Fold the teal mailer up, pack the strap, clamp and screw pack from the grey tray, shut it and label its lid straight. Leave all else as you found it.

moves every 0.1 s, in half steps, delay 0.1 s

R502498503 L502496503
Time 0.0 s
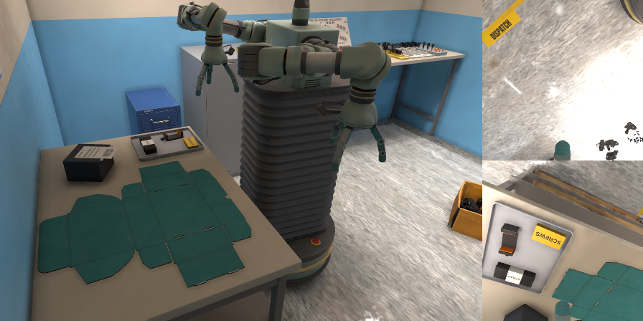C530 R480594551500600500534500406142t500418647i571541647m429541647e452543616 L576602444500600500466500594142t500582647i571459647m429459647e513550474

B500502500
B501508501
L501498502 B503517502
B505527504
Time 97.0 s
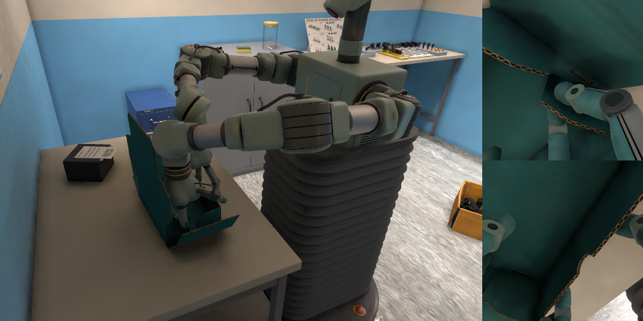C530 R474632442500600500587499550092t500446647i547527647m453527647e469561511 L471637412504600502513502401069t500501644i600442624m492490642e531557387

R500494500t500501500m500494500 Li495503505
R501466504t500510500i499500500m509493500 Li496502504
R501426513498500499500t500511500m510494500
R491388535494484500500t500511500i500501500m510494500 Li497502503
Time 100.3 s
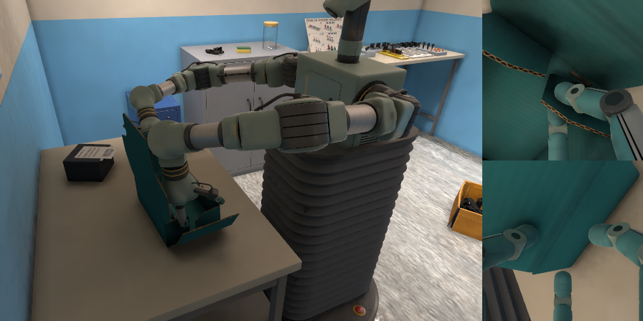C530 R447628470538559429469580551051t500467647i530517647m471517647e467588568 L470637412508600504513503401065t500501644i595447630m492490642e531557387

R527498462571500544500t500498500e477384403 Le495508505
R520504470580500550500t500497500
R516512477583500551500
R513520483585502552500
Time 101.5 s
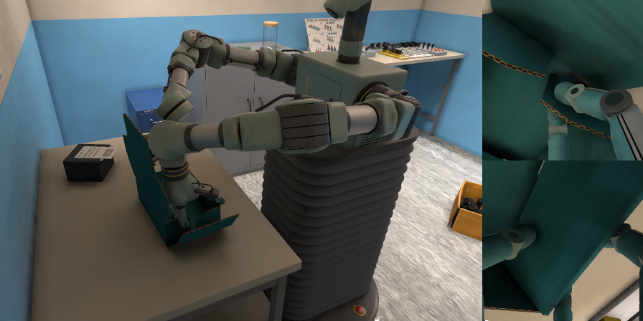C530 R452635462483597518449476583053t500465647i529518647m470518647e469553517 L471637412508600504513503401065t500501644i595446630m492490642e530557387

Ri500497500m501497499
Rt500501500i497496500m504497500
Ri496496500m505497500
R499502502500498500500i495496500
R499504502m505497499
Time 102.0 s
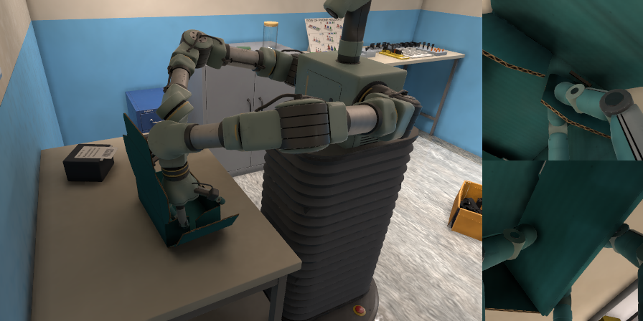C530 R451635462482597518449475583051t500466647i528517647m471517647e469553517 L471637412508600505513504401065t500501644i595447630m492490642e531558387

Ri495496499m506496499
R499504504i494495499m501498499
R498504506
Ri495495499
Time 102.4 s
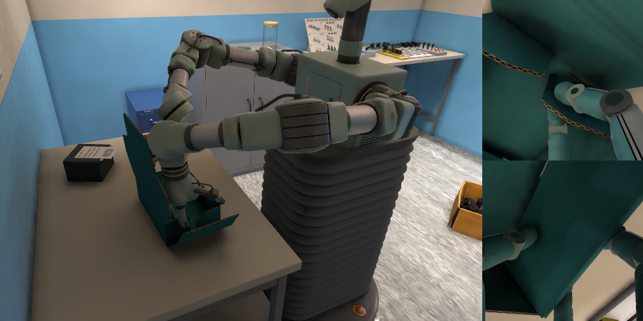C530 R451635462482597518449475582047t500466647i526517647m474516647e469553517 L471637412508600505513504401065t500501644i595447630m492490642e530558387

R498504506i495495499
R498504506i495495499
R498506506i495495499
R498508506509500505500i495495499
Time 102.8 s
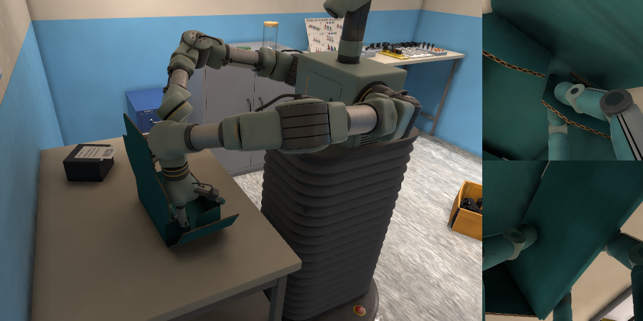C530 R451636462482597518449475582045t500466647i522515647m474515646e468553517 L471637412508600505513504401065t500501644i595447630m492490642e531558387

R497514505520500510500i495495499
R497516503529500516500
R498516501532500519500i496496500
R499514502532500521500i496496500
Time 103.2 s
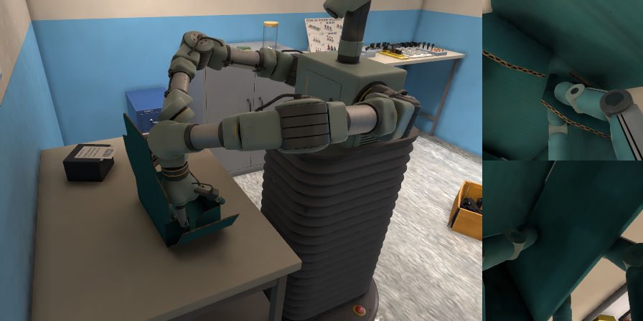C530 R450637463478594525450467580041t500466647i518512647m473515646e470553512 L471637412508600505513504401065t500501644i595447630m492490642e531558387

R501512504532500519500
R503510505525500515500i496493499
R503508503518500509500i495492499
hold
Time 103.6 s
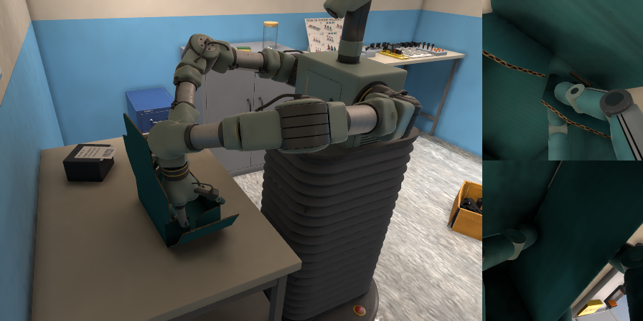C530 R449639463468586540455449573041t500466647i516515648m473515646e475554501 L471637412508600504513504401065t500501644i595447630m492490642e530558387

hold
Ri494491498
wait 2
R506502502494498492500i494490498m500500501
R506498502483498485500
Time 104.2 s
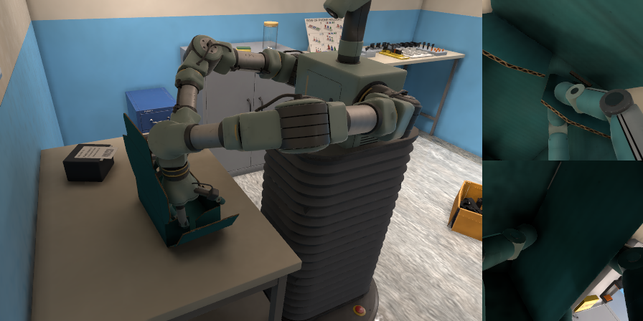C530 R449638463466584543457446572041t500466647i515515648m473515646e476554499 L471637412508600505513504401065t500501644i595447630m492490642e530558387

R506492502474498481500i494490498
R505490503471498478500i494490498m500500499
R505488503470500480500i494491498
R503488503470500480500i494493498
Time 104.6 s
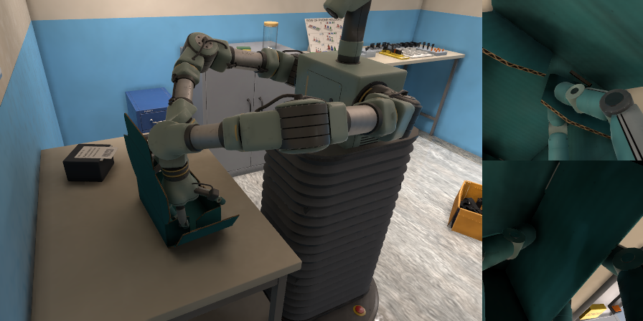C530 R449638463473591532452458577038t500465647i511511648m473515647e472553507 L471637412508600505513504401066t500501644i596447630m492490642e531557387

R504490501479500486500t500502499i494494499
R502492501i496495499
Rt500508497i492493494m507496498
Rt500508498
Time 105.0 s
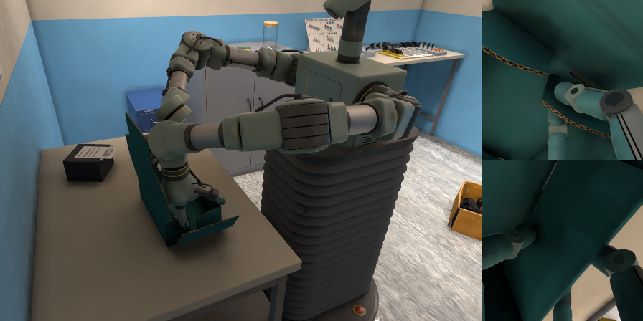C530 R450637463482596520449474582035t500465647i508507649m473515646e469554516 L471637412508600505512504401066t500501644i596448630m493490642e531557387

hold
Rt500505499
Rt500505499i494493496m502499500
hold
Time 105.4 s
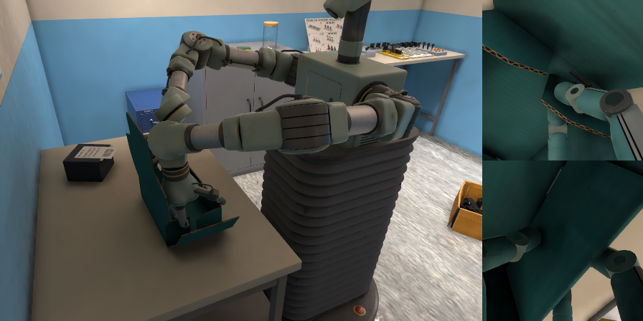C530 R450637463482596520449474582026t500470646i505507646m479512644e469554517 L471637412508600505512504401066t500501644i596448630m493490642e531557387

hold
Rt500504499i494492496
Rm501499499
R504498501503502503500
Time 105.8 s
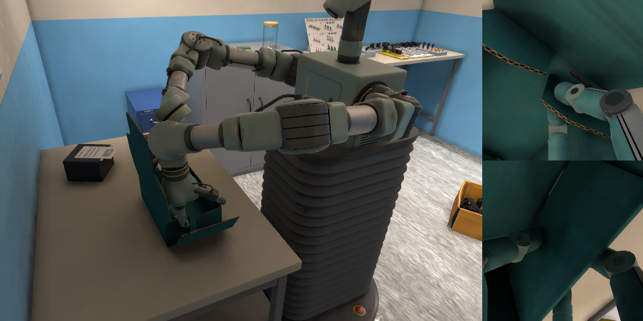C530 R450637463482596520449474582023t500472646i504507646m481511644e469554517 L471637412508600505512504401066t500501644i596448630m493490642e531557387

R504504501512504507500t500504499i494492496m501499500
R506508502523506514500
R506510502530504518500m501500500
R504510501532502519500
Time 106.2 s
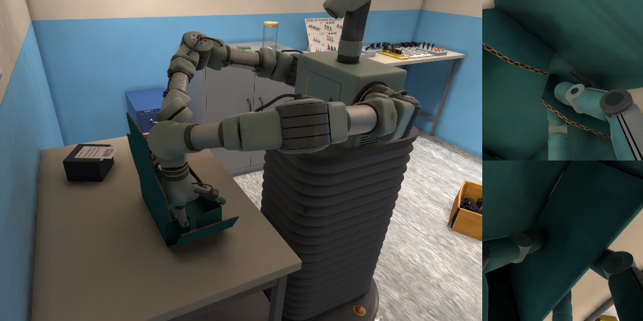C530 R450638463480595525451468581020t500473645i503506646m482510644e470554513 L471637412508600505512504401066t500501644i596448630m493490642e531557387

R504512501530500518500i495493497
R504512501527500516500t500502500
R504512501524500513500m501499500
R504510501519498507500
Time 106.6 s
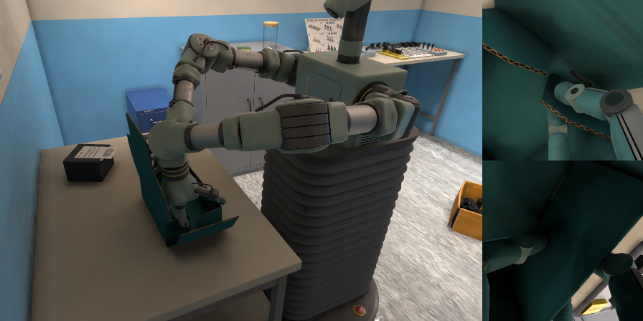C530 R449638464471587539457451576019t500476645i501508646m482510644e474553503 L471637412508600505512504401066t500501644i596448630m493490642e530558387

Ri496489496
R506510502508498502500
Rt500502500
hold
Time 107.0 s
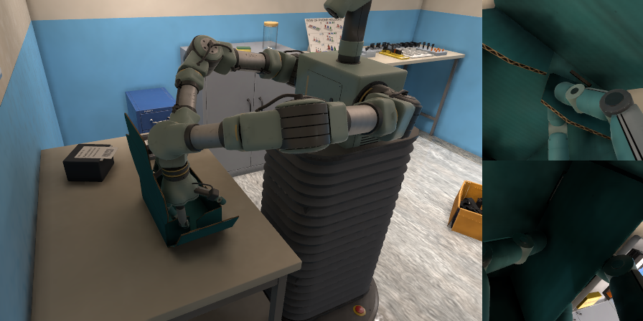C530 R449638464468584544459446573020t500476645i501510646m483509644e476554499 L471637412508600505512504401066t500501644i596448630m493490642e530558387

hold
R506508502499500496500
R508508502492502492500
R508508500487502488500
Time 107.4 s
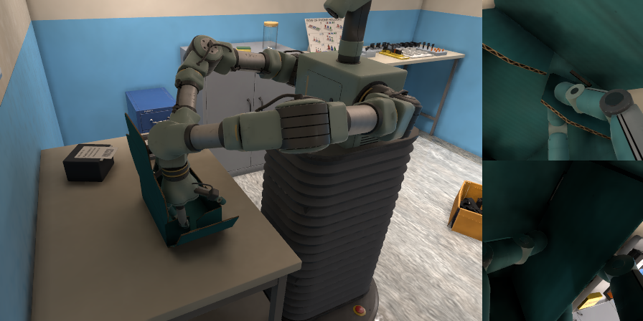C530 R449638464468584543459447574019t500476645i501510646m483509644e476554499 L471637412508600505512504401066t500501644i596448630m493490642e530558387

R509508498483502487500i496488497m501500500
R509508498481500487500i495488497
R509506496479500484500t500501500
R509508498477500484500m501499500
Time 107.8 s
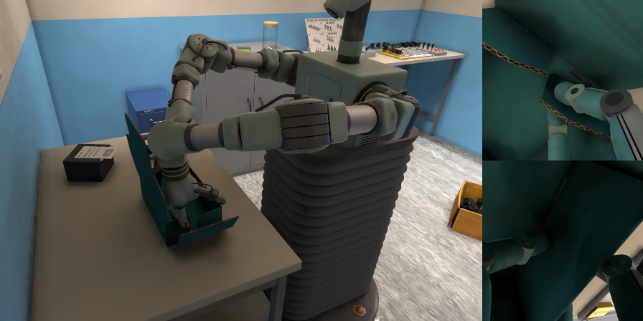C530 R450639463474590534456458580017t500477645i500508646m484509644e473554505 L471637412508600505512504401066t500501644i596448630m493490642e530558387

R507508498477500484500t500501500
R506512500t500501500i496490496m501499500
R506516500495498497500
R507518498509498505500t500502500
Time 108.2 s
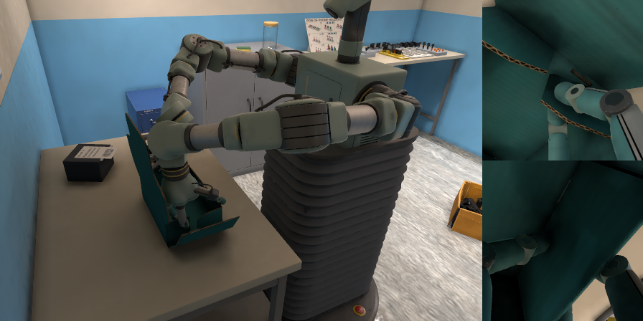C530 R450640463481596523454471584015t500478645i498506645m484509644e469555513 L471637412508600505512504401066t500501644i596448629m493490642e531558387

R507518498518498509500m502500500
Ri496490496m503499499
Rt500502500i495489496m504498499
R507510498508498500500t500503499i494489495m505498498
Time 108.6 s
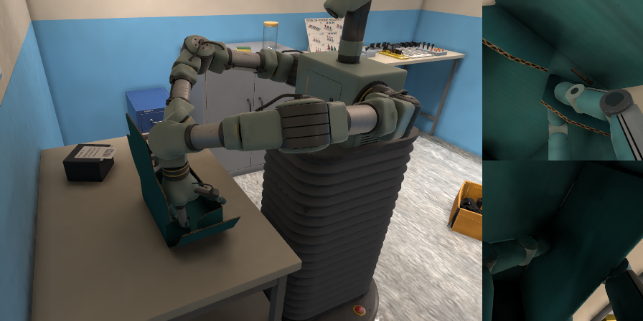C530 R450641463477593528455464582014t500479645i498506645m484509644e471556510 L471637412508600505512504401066t500501644i597448629m492490642e531558387

Rt500504498i493488494m506497497
Rt500504498i492488493m506497497
Rt500504498i491487492m507496496
R513494499503498497500t500502500i496494497m504498499
R524460502498496493500t500500501i500500501m500501500
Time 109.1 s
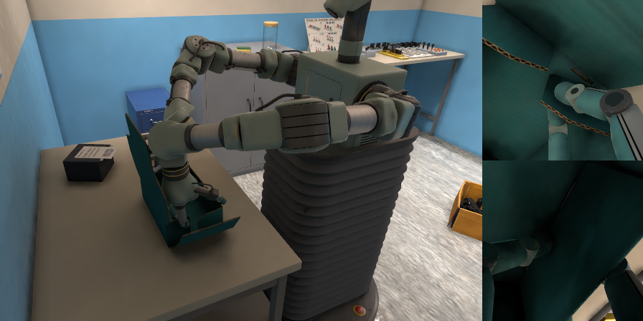C530 R450641463477593528456464582012t500481644i497506644m485507644e471556509 L471637412508600505512504401066t500501644i597448629m492490642e530558387

R528436503487496488500t500498500i502501500m499502500
R522420502470496482500t500497499i503502500m498502500
R515422500457498476500t500497499i503501499m497502500
R506426500453500473500t500492500i511502499m491504501
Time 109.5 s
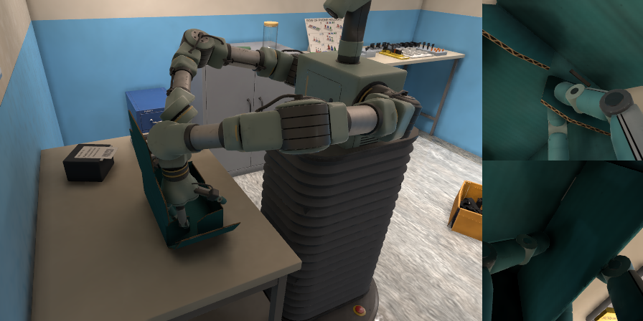C530 R453636463480595524453469583016t500478645i499509646m484509644e470551515 L471636412508600505512504401066t500501644i598448629m493490642e531557387

R506438493463500476500t500484501i526510499m484508501
R509460482480500480500t500483501i531512498m482509501
R512482478493500486500t500489501i529509498m485508501
R511496482t500500501i515501500m492504501 L502502499
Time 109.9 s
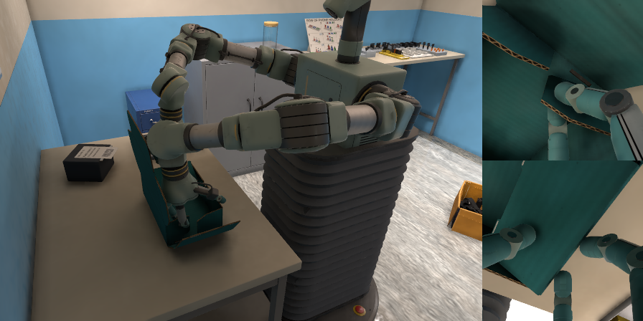C530 R455624461495600500450498587052t500462646i522519645m469518646e467550530 L471636412508600505512504401066t500501644i596446629m493490642e530558387

Rt500507501i501496502m502499501
Rt500508500i494495502m506497500
Rm507496500
Rt500502500m505497500
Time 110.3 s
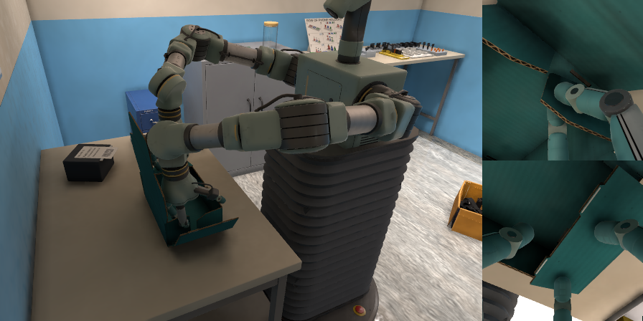C530 R456624459499600500450500587060t500464647i533519646m465520647e467550528 L471637412508600505513504401066t500501644i596446629m493490642e530558388

Ri497499500m504498500
R498488516483502493500m502499500
R493472542453506483500
R478464573425510470500 L502502501
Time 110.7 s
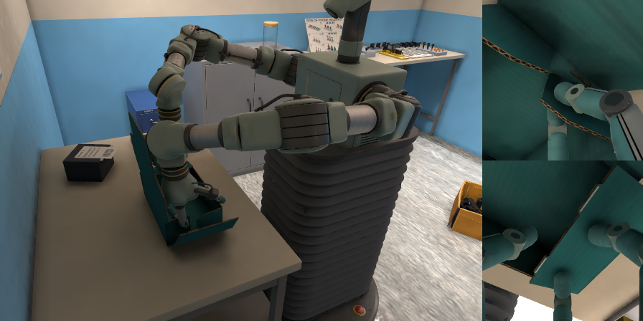C530 R456624459499600500450500587052t500466647i530517646m470517647e467551528 L471637412508600505513504401066t500500644i596446629m493490642e530558388

R463470600410508459500i501500500 L501504502
R452494609409504455500 L503506503501500498500
R449524604414502456500
R457548582427502464500 L506508500
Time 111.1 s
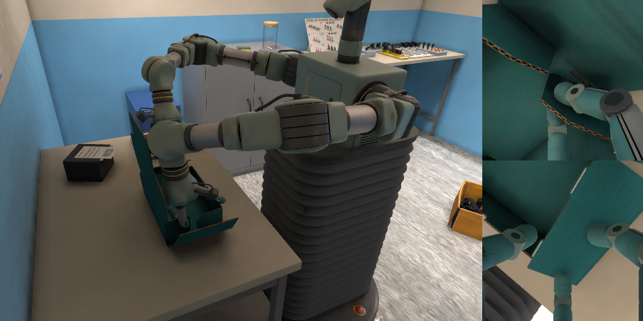C530 R452619471518588456459547578051t500466647i529517646m471517647e465565563 L471637412508600505513504401066t500500644i596446629m493490642e530558387

R472560548445502473500
R488554522465502482500
R499534504482500491500 L504506499
hold
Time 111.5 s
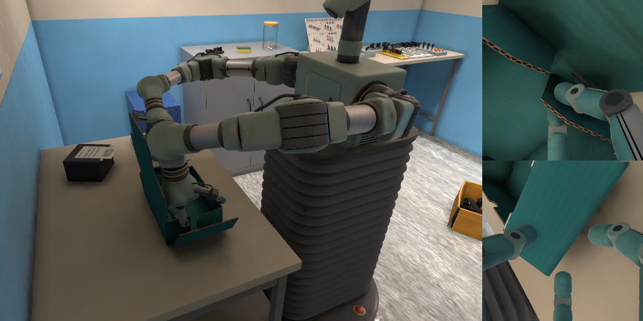C530 R447626481530565430470576558052t500466647i530517646m471517647e470584580 L471637412509599505513504401066t500500644i596446629m493490642e530558387

hold
hold
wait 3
R505496495
hold
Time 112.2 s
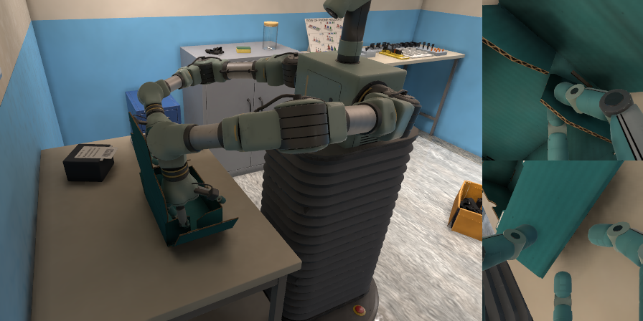C530 R446629481532560427472580553052t500466647i530517646m471517647e471586580 L471637412509599505513504401066t500500644i596446629m493490642e530558387

hold
hold
R502498499
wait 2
R510494484497500497500
R521492468495502497500 L504504499
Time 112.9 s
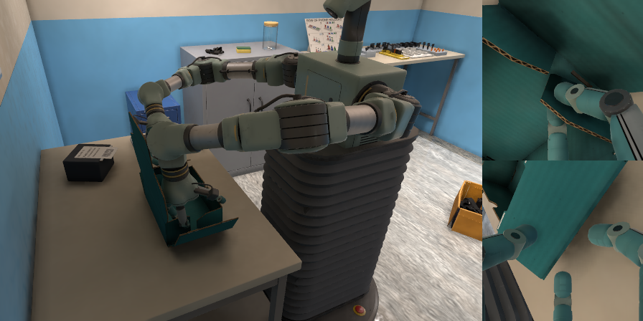C530 R447629480532560427472580553052t500466647i530517646m471517647e470586580 L471637412509599505513504401066t500500644i596446629m493490642e530558387

R533490447
R538492436500500500500
R538492436518500509500
R533496440540500521500
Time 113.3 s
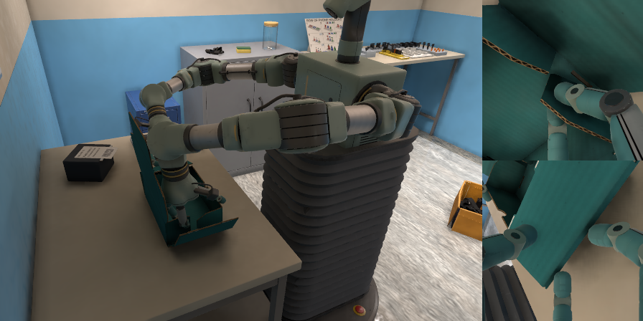C530 R450627474532558425474581552051t500466647i530517646m471515646e469587577 L471637412509599505513504401066t500500644i596446629m493490642e530558387

R528494450562500531500
R521496460575500539500
R517502469582500543500m499500501
R512510478585500546500
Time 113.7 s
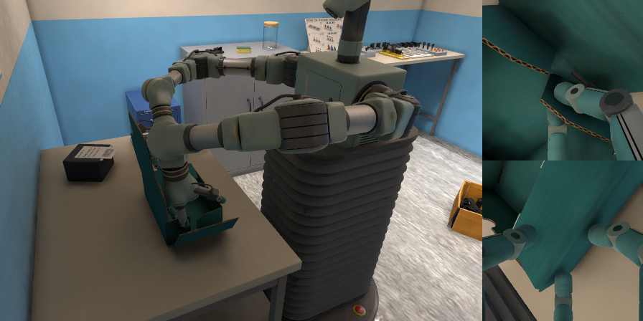C530 R455628466524580445463560571051t500466647i530517646m471518646e464575565 L471637412509599505513504401066t500500644i596446629m493490642e530558387

R511518482587500546500
R508524486585502546500
R507528489578502542500
R506530493567502537500i499499501
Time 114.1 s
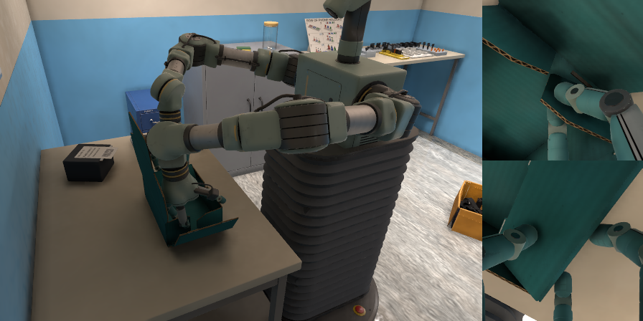C530 R456631464504598482455517587052t500466647i530517646m470518647e464557539 L471637412509599505513504401066t500500644i596446629m493490642e530558387

R505522497546500523500m500499500 L502504501
R502512499525500513500m500499499
Rt500499500i499499500
hold
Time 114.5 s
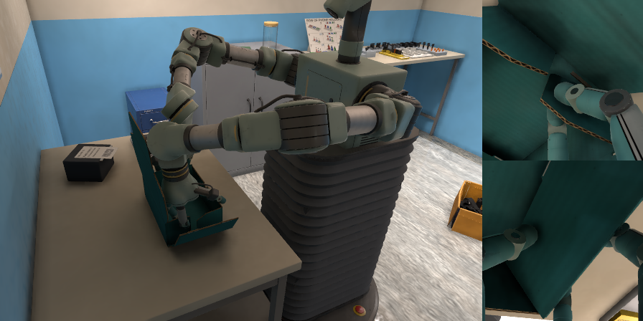C530 R456635463485597519456477587052t500466647i529518647m470517647e469551518 L471637412509599506513504401066t500500644i596446629m493490642e530558388

R501500502i500499499
hold
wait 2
R501500504m501500500
hold
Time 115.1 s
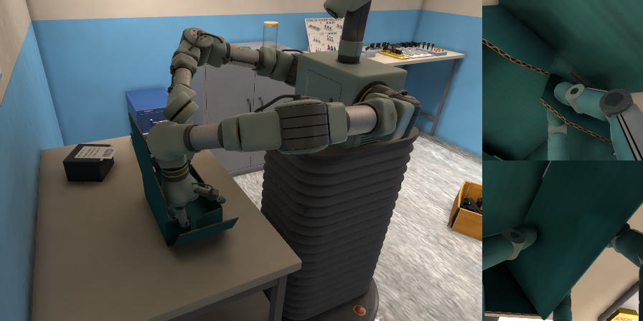C530 R456636463484597520456475586052t500466647i529518647m470517646e469551517 L471637412509599506513504401066t500500644i596446629m493490642e530558388

Ri500498499
hold
Rt500500499i500498500
hold
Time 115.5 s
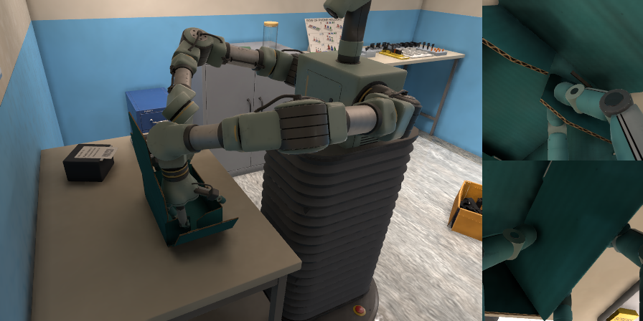C530 R456636464484597520456475586052t500466647i529517646m471517646e469551518 L471637412509599506513504401066t500500644i596446629m493490642e530558388

hold
Rt500499500
R502500501500498500500t500499501i496497500m504497500
hold
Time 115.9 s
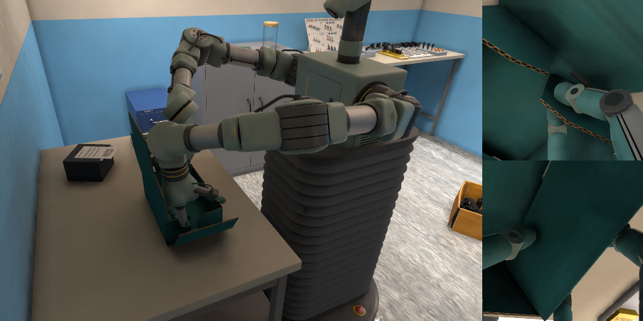C530 R456636464484597520456475586052t500465646i530517646m471517646e469551518 L471637412509599506513504401066t500500644i596446629m493490642e530558388

R499502502m504497500
Rt500499500i495497500m504497500
R499502504m504497500
Ri495497500m504497500
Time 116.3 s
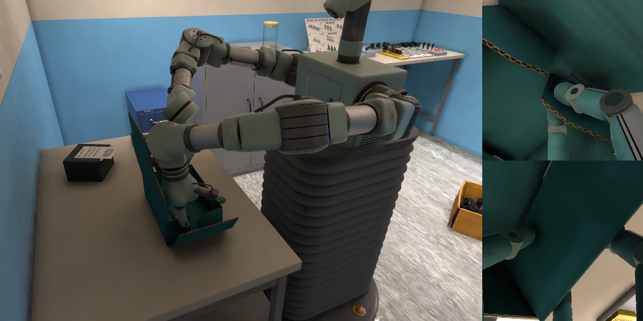C530 R456636464484597519455475586046t500464647i526515647m475514647e469552518 L471637412509599506513504401066t500500644i596446629m493490642e530558388

R499502504i495497500m499500500
R499502504i495497500m499501500
R499502504i495496499
R501502504i494496499
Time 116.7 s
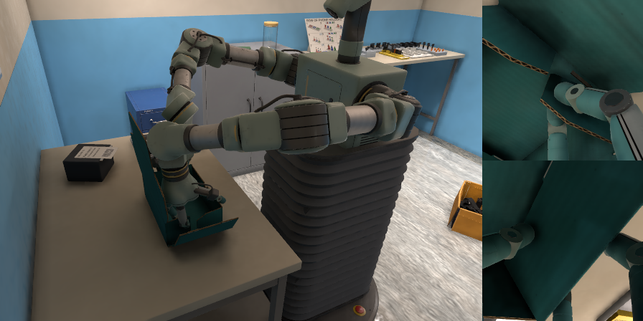C530 R455637464484597519455475586043t500464646i521513647m476514647e469552518 L471637412509599506513504401066t500500644i596446629m493490642e530558388

R501502504
R501502504i495496500
Ri495496500
R501502502i495496499
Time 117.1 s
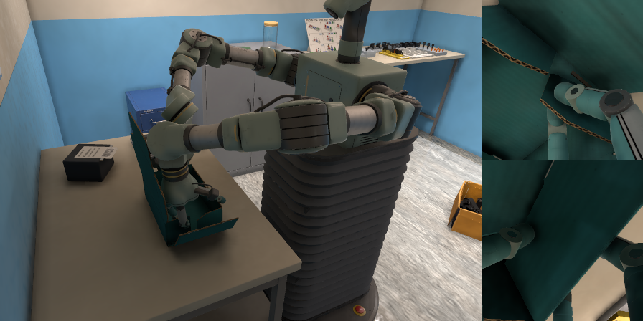C530 R455637465484597519455475586040t500464646i517511647m476514647e468552518 L471637412509599506513504401066t500500644i596446629m493490642e530558388

Ri494496499
Ri494495499
hold
Ri494495499
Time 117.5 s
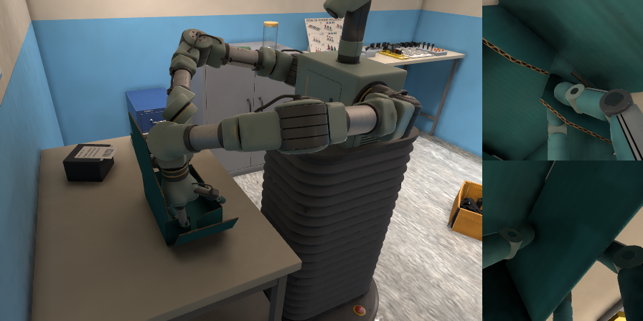C530 R455637465484597519455475586037t500464646i513509648m476514647e468552519 L471637412509599506513504401066t500500644i596446629m493490642e530558388

Ri494495499
Ri493495498
Ri493494498
Rt500506499i490492494m508495497
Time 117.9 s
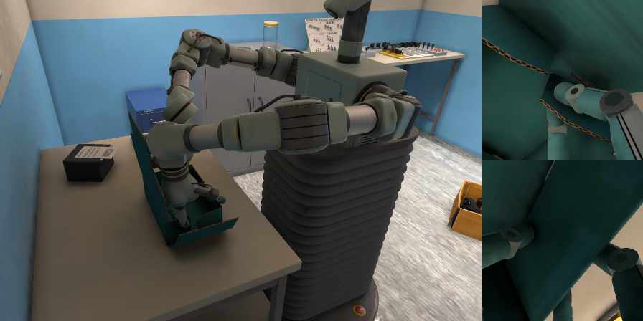C530 R455637465484597519456475586035t500463647i510508648m476514647e468552519 L471637412509599506513504401066t500500644i596446629m493490642e530558388

Rt500513502i491493494m508495501
Rt500511502i493494494m508495501
Rt500506502i497494497m507496501
Rt500501501i499494497
